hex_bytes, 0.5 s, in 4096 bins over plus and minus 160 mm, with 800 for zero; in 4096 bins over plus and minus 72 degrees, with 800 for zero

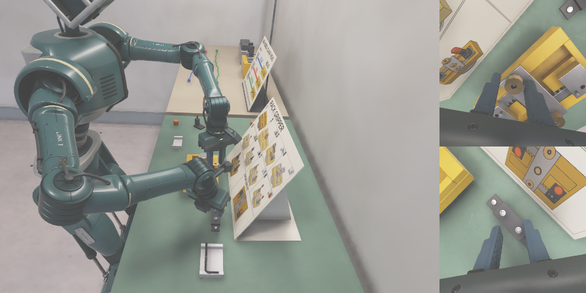R 15 654 704, 21 90 38, 86 1 -51, 30. L 15 618 891, 2 100 2, -85 2 -53, 33. Base. Camera 705, 2 53 85, 100 -5 0

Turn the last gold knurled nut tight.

800800800800800800BAA8017FE8008027FB1E5B29800800800
